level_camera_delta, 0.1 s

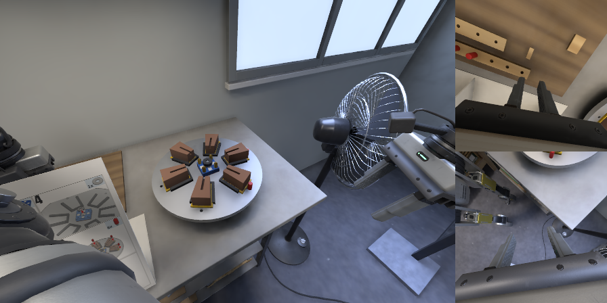R 274 276 186, -34 94 4, 12 0 99, 60. L -455 358 252, 1 100 0, 79 -1 61, 26. Base. Head 28 41. Camera 1352, 0 65 76, 100 0 0

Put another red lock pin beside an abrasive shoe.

R500500500500500500500 L443507465499469501500 B500500500 E500500
